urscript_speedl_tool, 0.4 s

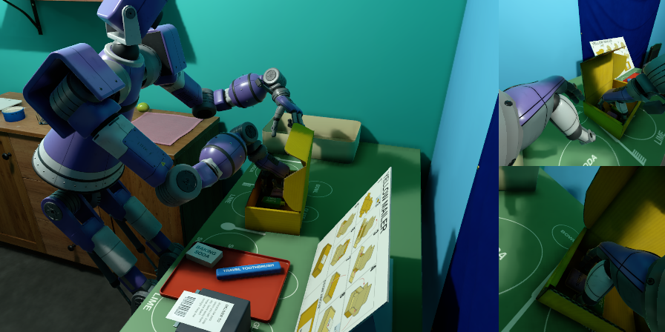R 79 678 1100, 0 100 0, 98 0 -22, 66, tips 14 6 124, 24 87 125, 6 87 125, -10 40 66. L 108 540 1242, -22 85 -48, -73 18 66, 70, tips 15 -4 124, 24 -89 126, 7 -90 125, -10 -40 66. Base. Camera 1461, -1 47 88, 100 2 0

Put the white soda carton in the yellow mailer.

speedl(in_tool([-0.009, -0.001, -0.174, -0.01, 0.00, -0.02]), a=5) # right
rq_move(80) # right
set_thumb([0.000, 0.000, 0.000]) # right
set_index([0.000, 0.000, 0.000]) # right
set_middle([0.000, 0.000, 0.000]) # right
set_ring([0.000, 0.000, 0.000]) # right
speedl(in_tool([0.000, 0.000, 0.000, 0.00, 0.00, 0.00]), a=5) # left
rq_move(69) # left
set_thumb([0.000, 0.000, 0.000]) # left
set_index([0.000, 0.000, 0.000]) # left
set_middle([0.000, 0.000, 0.000]) # left
set_ring([0.000, 0.000, 0.000]) # left
set_base([0.000, 0.000, 0.000])
